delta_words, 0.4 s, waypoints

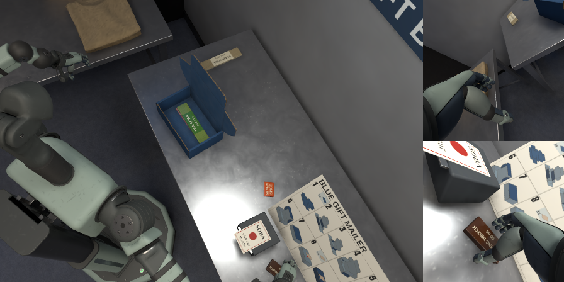R 294 1270 24, -1 100 -2, 60 2 80, 69, tips 13 -2 105, 18 80 106, 3 80 105, -11 80 102. L -484 1137 774, -1 100 1, -60 0 -80, 70, tips 13 2 104, 18 -81 106, 3 -80 106, -10 -81 102. Base. Camera 2097, 4 92 39, 100 -4 0

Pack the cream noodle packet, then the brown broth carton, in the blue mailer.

R down 16 tipaway 0t500500500i500500500m500500500r500500500 L right 0 tipaway 0 open 1t500500500i500500500m500500500r500500500 B500500500
